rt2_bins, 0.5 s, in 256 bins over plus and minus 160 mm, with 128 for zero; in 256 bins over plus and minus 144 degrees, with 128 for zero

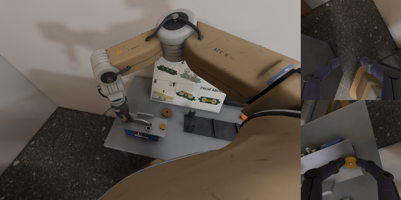R 379 -50 935, 0 1 -100, 90 44 0, 19, tips 0 -19 145, 0 17 145. L 350 432 1020, 32 14 -94, 41 -91 0, 36, tips 0 27 146, 0 -26 146. Base. Head -29 53. Camera 83 -33 1439, 53 -29 -80, -48 -88 0

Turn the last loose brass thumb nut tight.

0 128 128 128 128 128 128 197 128 103 139 128 163 148 128 128 128 128 128 128 181 128 128 128 128 128 128 128 128 128 128 128
